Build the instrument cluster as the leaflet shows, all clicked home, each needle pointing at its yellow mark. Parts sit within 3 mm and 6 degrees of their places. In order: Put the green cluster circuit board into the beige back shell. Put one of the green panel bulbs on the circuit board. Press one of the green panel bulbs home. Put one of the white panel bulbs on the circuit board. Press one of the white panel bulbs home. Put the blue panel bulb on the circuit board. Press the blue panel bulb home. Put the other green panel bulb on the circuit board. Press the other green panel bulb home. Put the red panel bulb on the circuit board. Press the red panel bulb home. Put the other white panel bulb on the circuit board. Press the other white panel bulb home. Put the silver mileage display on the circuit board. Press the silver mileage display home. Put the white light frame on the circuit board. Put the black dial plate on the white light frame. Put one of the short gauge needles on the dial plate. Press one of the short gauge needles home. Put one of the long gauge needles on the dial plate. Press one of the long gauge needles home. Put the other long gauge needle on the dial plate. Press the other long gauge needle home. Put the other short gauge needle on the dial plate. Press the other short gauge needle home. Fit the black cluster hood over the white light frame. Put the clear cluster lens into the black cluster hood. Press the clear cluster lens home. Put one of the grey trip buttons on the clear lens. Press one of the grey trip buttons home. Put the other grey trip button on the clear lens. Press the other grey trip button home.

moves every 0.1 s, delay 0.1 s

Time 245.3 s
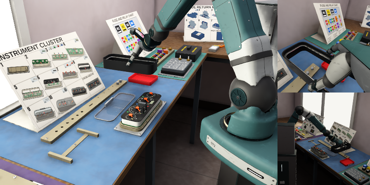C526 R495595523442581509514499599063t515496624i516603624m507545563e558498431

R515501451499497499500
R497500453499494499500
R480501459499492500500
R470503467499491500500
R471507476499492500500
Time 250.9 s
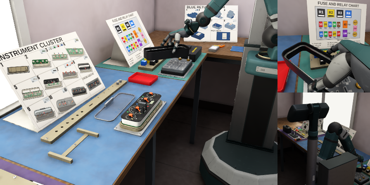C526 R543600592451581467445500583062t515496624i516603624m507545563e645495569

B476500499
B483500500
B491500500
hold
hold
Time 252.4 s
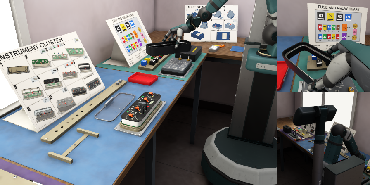C526 R543594588455581463436500577063t516496624i515603624m507545563e651494573

R482499446499488500500
R482500445499488500500
R482500444499488500500t499520501
R482500444500489500500
R482500444500489500500
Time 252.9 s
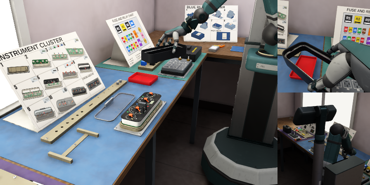C526 R534594561464581454422501562063t515496624i515603624m507545563e644496568

R482500444499489500500
R483499444499490501500
R483499444499490501500
R483500444499490500500
R483500445500491500500
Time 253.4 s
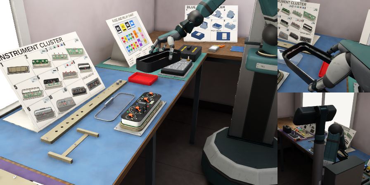C526 R525594532473581448411501546062t515496624i515603624m507545563e635500560

R483500445500491500500
R483500445499492500500
R483500445499492500500
R483500445499492501500
R483500445499492501500
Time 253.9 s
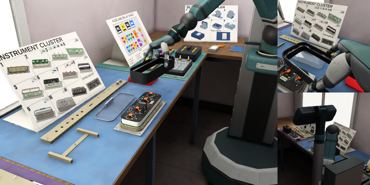C526 R516594504482581445405501532062t515496624i515603624m507545563e625508551

R483500446499493500500
R483502446500493500500
R483505447500494500500
R486511454499495501500
R489517463499496501500
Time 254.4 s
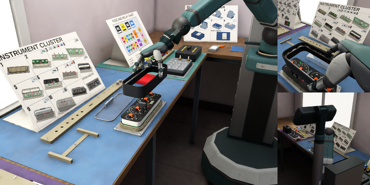C526 R508595477490581443402502521062t515496624i515603624m507545563e615521539

R493518478
R496516489
R499509497
R500503499
hold
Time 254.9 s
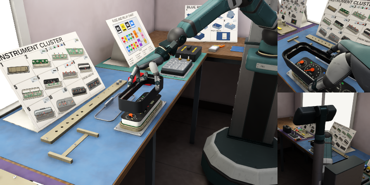C526 R505602468491581442402501518062t515496624i515603624m507545563e611528535

R500500500500500500500
R500501500
R500504501500500501500
R500508502499500502500
R500509502499500503500
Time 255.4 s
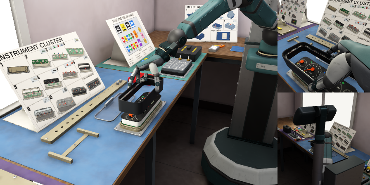C526 R505604468490581442402500518062t515496624i515603624m507545563e611528535

R500509501
R500510500
R500513500
R501515500
R501515500
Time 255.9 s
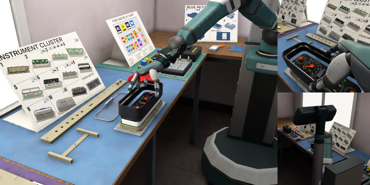C526 R505611469489580441402499517062t515496624i515603624m507545563e609530534

R500513500
R500510501
R500505501500500501500
hold
hold
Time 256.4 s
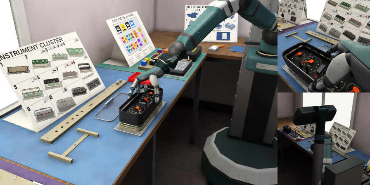C526 R505615469488580441402498517062t515496624i515603624m507545563e608532534

hold
hold
Ri502473503
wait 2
R501503501500500499500t501531500i501462502
R501507501t501542497i501451499
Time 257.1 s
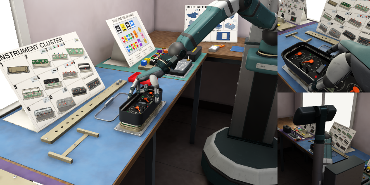C526 R505615469488580441402498517062t514496624i516603624m507545563e608533534

R501508500500500499500t502542497
R500507500500500499500t503543497i502451498
R500507499i503451499
R500509499
R500510498
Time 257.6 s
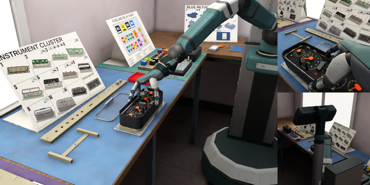C526 R505619469489580441402500518061t516497624i516602624m507545563e607534533

R500512498
R500512498
Rt501543496i502452499
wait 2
R500507499
R500503499
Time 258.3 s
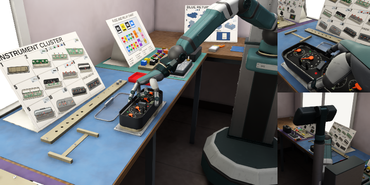C526 R506619469489580441402499518060t517499624i516603624m507545563e607535533

R500501500
R500499500
R500498500
hold
hold
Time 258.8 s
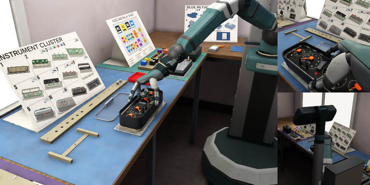C526 R506618469490580441402500518060t516499624i516603624m507545563e608534533

hold
R500504499
R499509499
R499512498
R499514497
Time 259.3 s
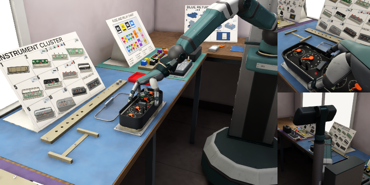C526 R506619469489580441402499518061t518498624i516603624m507545563e607535533

R500514496
hold
hold
R499509498
R499504499
R500501500
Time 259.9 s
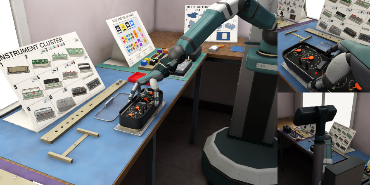C526 R506619469489580441402500518060t518499624i516603624m507545563e607535533

R500499500
R500498500
hold
hold
hold
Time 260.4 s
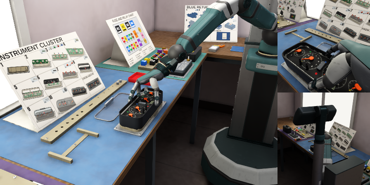C526 R506618469489580441402500518060t517499624i516603624m507545563e608534533

R500505499
R499509498
R499512497
R499516496
R499516496501499500500
hold
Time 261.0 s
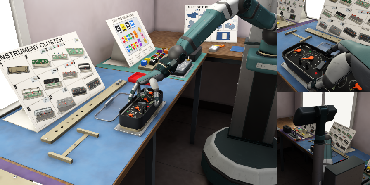C526 R506619469489580441402499518060t518499624i516603624m507545563e607535533

R499515496
hold
R499514497
R499510498
R500505499
R500501499
R500497499500500499500
